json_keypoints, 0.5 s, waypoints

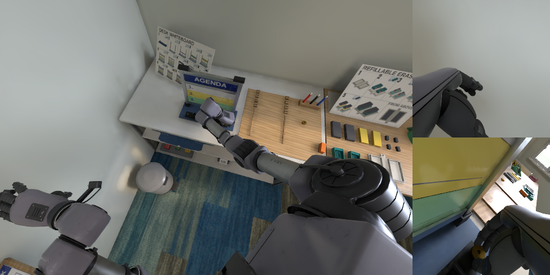R 448 -456 38, 0 0 -100, -67 -74 0, 16, tips 11 29 123, 22 61 125, 5 60 124, -12 42 56, -27 39 52. L 559 273 397, 65 28 -71, -56 -45 -69, 96, tips 15 12 123, 26 -105 124, 5 -106 125, -16 -106 122, -40 -102 103. Base. Camera 202 -41 869, 29 -28 -92, -70 -71 0
{"right": {"points": [448.6, -455.7, 158.5, 460.4, -442.5, 38.4, 436.2, -469.0, 38.5], "thumb": [10.6, 29.4, 123.3], "index": [21.7, 61.1, 125.4], "middle": [5.0, 59.5, 124.4], "ring": [-11.7, 42.3, 56.0], "little": [-27.5, 39.0, 51.9]}, "left": {"points": [482.1, 239.3, 482.1, 526.8, 247.4, 356.8, 592.2, 299.4, 437.2], "thumb": [15.0, 12.0, 123.1], "index": [25.9, -105.4, 124.4], "middle": [5.0, -106.2, 125.3], "ring": [-16.1, -106.3, 121.7], "little": [-39.7, -102.0, 103.2]}, "base": [0.0, 0.0, 0.000]}

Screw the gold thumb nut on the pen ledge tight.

{"right": {"points": [449.2, -456.7, 158.6, 461.7, -442.9, 38.6, 436.3, -470.4, 38.6], "thumb": [10.2, 29.2, 123.4], "index": [21.7, 62.3, 125.5], "middle": [5.0, 60.6, 124.5], "ring": [-11.6, 42.4, 55.8], "little": [-27.6, 38.6, 52.3]}, "left": {"points": [482.3, 239.1, 482.1, 527.0, 247.2, 356.8, 592.4, 299.2, 437.2]}}
